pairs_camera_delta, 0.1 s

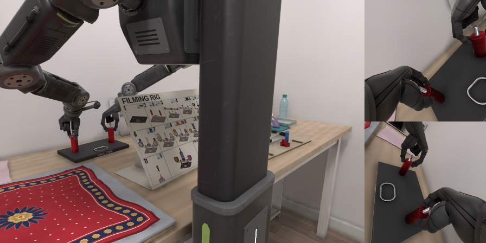R -324 33 1101, 1 97 22, -100 2 -3, 20, tips 11 22 104, 20 56 106, 5 54 104, -8 33 51, -18 33 46. L -433 59 970, -1 98 21, 68 16 -72, 21, tips 13 -23 104, 20 -57 105, 5 -57 105, -9 -34 51, -17 -33 46. Base. Camera 356, 1 -98 -22

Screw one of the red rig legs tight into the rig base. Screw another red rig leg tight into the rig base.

R: position x=+0 y=-1 z=-3 rotation rx=-0.4 ry=+20.4 rz=+5.0 grip=-15 thumb thumb_x=+4 thumb_y=+8 thumb_z=-2 index index_x=-1 index_y=-5 index_z=-1 middle middle_x=+0 middle_y=-1 middle_z=+0 ring ring_x=+0 ring_y=+0 ring_z=-2 little little_x=+0 little_y=+0 little_z=-1 | L: position x=+0 y=+0 z=-1 rotation rx=-0.2 ry=+21.4 rz=+4.2 grip=-15 thumb thumb_x=+0 thumb_y=-5 thumb_z=-1 index index_x=+0 index_y=+4 index_z=-1 middle middle_x=+0 middle_y=+3 middle_z=-1 ring ring_x=+0 ring_y=+0 ring_z=-1 little little_x=+0 little_y=+0 little_z=-2 | base forward=+0 left=+0 turn_left=+0.0
